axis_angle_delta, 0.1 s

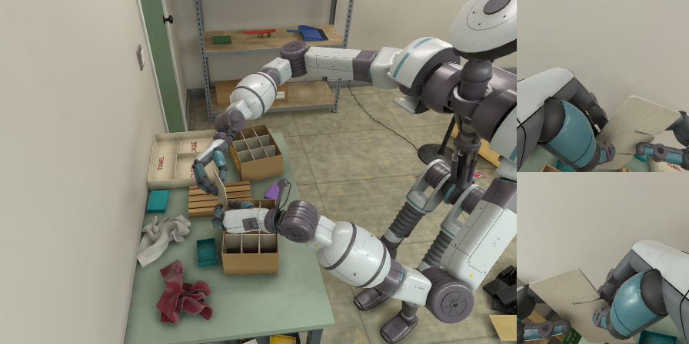R 768 -274 293, 13 88 -46, 99 -14 0, 0, tips 22 48 152, 30 65 154, 6 66 154. L 775 -188 290, -4 -89 -46, -100 3 3, 16, tips 22 -40 153, 29 -76 155, 5 -76 155. Base. Camera 1051 493 1084, -36 -65 -67, -87 50 -1

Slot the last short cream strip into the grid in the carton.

right position: 0.0 0.0 0.0; thumb: 0.3 2.1 -0.8; index: -0.1 -1.3 -0.6; middle: 0.0 -0.7 -0.4
left position: 0.0 0.0 0.0; gripper: 0.6; thumb: 0.0 -0.4 0.0; index: 0.0 0.4 0.0; middle: 0.0 0.5 0.0
base: 0.0 0.0 0.0
